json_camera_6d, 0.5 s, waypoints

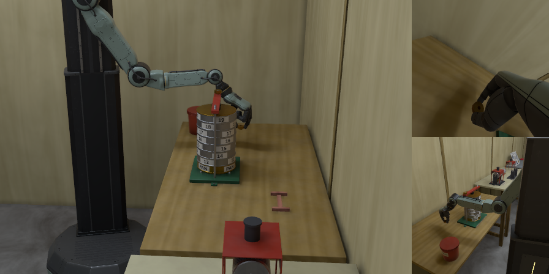R 165 -56 2639, 0 94 35, 97 9 -24, 13, tips 20 33 149, 21 77 150, 8 53 78, -13 50 70. Base. Camera 985, 0 -94 -35
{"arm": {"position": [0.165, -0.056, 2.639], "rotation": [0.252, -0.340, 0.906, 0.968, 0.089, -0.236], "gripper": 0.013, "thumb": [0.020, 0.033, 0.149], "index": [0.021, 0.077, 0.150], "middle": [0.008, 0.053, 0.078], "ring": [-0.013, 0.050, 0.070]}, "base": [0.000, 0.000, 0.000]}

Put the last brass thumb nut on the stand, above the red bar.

{"arm": {"position": [0.171, -0.114, 2.523], "rotation": [0.268, -0.332, 0.905, 0.963, 0.097, -0.250], "gripper": 0.000, "thumb": [0.021, 0.046, 0.146], "index": [0.023, 0.064, 0.147], "middle": [0.008, 0.054, 0.075], "ring": [-0.014, 0.051, 0.068]}, "base": [0.000, 0.000, 0.001]}
